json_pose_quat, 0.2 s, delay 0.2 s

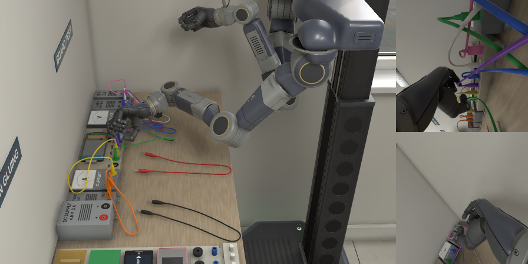R 435 -196 332, 89 19 -42, 21 -98 0, 10, tips 18 29 107, 18 65 108, 7 43 74, -10 40 66, -21 39 59. L 632 87 66, 30 81 -50, -95 18 -27, 10, tips 18 -29 107, 17 -66 107, 6 -44 74, -10 -40 66, -21 -39 59. Base. Camera 432 1468 999, -3 -83 -55, -100 3 1
{"right": {"position": [0.435, -0.196, 0.332], "rotation": [0.057, -0.839, -0.089, -0.534], "gripper": 0.010, "thumb": [0.018, 0.029, 0.107], "index": [0.018, 0.065, 0.108], "middle": [0.007, 0.043, 0.074], "ring": [-0.010, 0.040, 0.066], "little": [-0.021, 0.039, 0.059]}, "left": {"position": [0.632, 0.087, 0.066], "rotation": [0.449, -0.603, 0.623, 0.216], "gripper": 0.010, "thumb": [0.018, -0.029, 0.107], "index": [0.017, -0.066, 0.107], "middle": [0.006, -0.044, 0.074], "ring": [-0.010, -0.040, 0.066], "little": [-0.021, -0.039, 0.059]}, "base": [0.000, 0.000, 0.000]}

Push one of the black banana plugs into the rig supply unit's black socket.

{"right": {"position": [0.434, -0.196, 0.331], "rotation": [0.057, -0.838, -0.089, -0.535]}, "left": {"position": [0.601, 0.125, 0.113], "rotation": [0.354, -0.688, 0.602, 0.197], "gripper": 0.002, "thumb": [0.018, -0.035, 0.104], "index": [0.018, -0.058, 0.105], "middle": [0.006, -0.044, 0.073], "ring": [-0.010, -0.040, 0.064]}}
